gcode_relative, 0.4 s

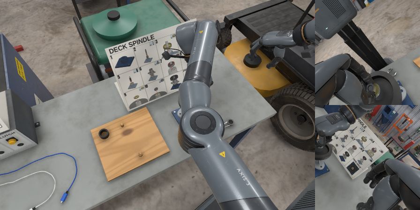R 479 -248 285, 1 0 -100, 98 18 1, 44, tips 17 17 123, 26 77 125, 6 77 125, -13 40 67. L 556 -15 188, 1 2 -100, 100 -7 1, 9, tips 16 -30 123, 25 -59 126, 6 -52 122, -14 -43 56. Base. Camera 280 351 822, 43 -30 -85, -59 -81 -1

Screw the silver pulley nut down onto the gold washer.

T1 G91 G1 X0.0 Y0.0 Z0.0 A0.0 B0.0 C0.0 S43.4
T2 G91 G1 X-0.4 Y0.9 Z-0.1 A0.1 B0.0 C9.5 S14.4
T2 M100 (thumb) -2.5 12.7 2.8
T2 M100 (index) 1.1 -14.8 4.4
T2 M100 (middle) 0.0 -4.9 1.9
